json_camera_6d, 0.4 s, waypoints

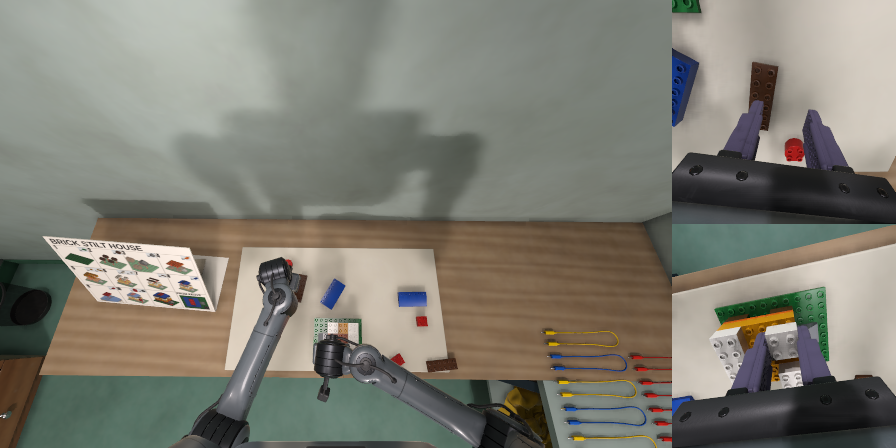R -12 378 787, 0 37 93, -100 -2 1, 31. L -158 206 881, 0 38 93, -98 -18 8, 46. Base. Head 0 68. Camera 1765, 0 -37 -93
{"right": {"position": [-0.012, 0.378, 0.787], "rotation": [-0.025, 0.928, -0.372, -1.000, -0.023, 0.009], "gripper": 0.031}, "left": {"position": [-0.158, 0.206, 0.881], "rotation": [-0.200, 0.908, -0.368, -0.980, -0.185, 0.076], "gripper": 0.046}, "base": [0.000, 0.000, 0.000], "head": [-0.001, 1.187]}

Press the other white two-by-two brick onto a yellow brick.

{"right": {"position": [-0.011, 0.383, 0.800], "rotation": [-0.016, 0.928, -0.372, -1.000, -0.015, 0.005], "gripper": 0.000}, "left": {"position": [-0.158, 0.206, 0.881], "rotation": [-0.200, 0.908, -0.369, -0.980, -0.185, 0.076], "gripper": 0.046}, "base": [0.000, 0.000, 0.000], "head": [0.000, 1.187]}
